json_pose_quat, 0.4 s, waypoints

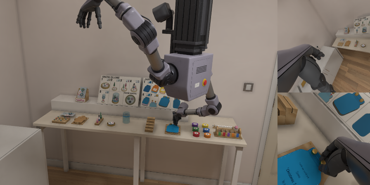R 344 -449 891, -1 1 -100, 82 -57 -1, 9, tips 13 34 124, 21 57 125, 5 60 125, -12 42 56, -28 39 51. L 293 484 1753, 0 0 -100, -100 0 0, 96, tips 15 12 123, 26 -105 124, 5 -106 125, -16 -106 122, -40 -102 103. Base. Camera -720 1244 1783, 64 -71 -29, -74 -67 2
{"right": {"position": [0.344, -0.449, 0.891], "rotation": [0.008, -0.886, -0.464, 0.001], "gripper": 0.009, "thumb": [0.013, 0.034, 0.124], "index": [0.021, 0.057, 0.125], "middle": [0.005, 0.060, 0.125], "ring": [-0.012, 0.042, 0.056], "little": [-0.028, 0.039, 0.051]}, "left": {"position": [0.293, 0.484, 1.753], "rotation": [0.000, -0.707, 0.707, 0.000], "gripper": 0.096, "thumb": [0.015, 0.012, 0.123], "index": [0.026, -0.105, 0.124], "middle": [0.005, -0.106, 0.125], "ring": [-0.016, -0.106, 0.122], "little": [-0.040, -0.102, 0.103]}, "base": [0.000, 0.000, 0.000]}

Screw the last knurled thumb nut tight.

{"right": {"position": [0.344, -0.451, 0.892], "rotation": [-0.001, -0.998, -0.069, 0.003], "gripper": 0.000, "thumb": [0.017, 0.048, 0.120], "index": [0.021, 0.052, 0.123], "middle": [0.005, 0.052, 0.122], "ring": [-0.012, 0.043, 0.056], "little": [-0.027, 0.040, 0.051]}}
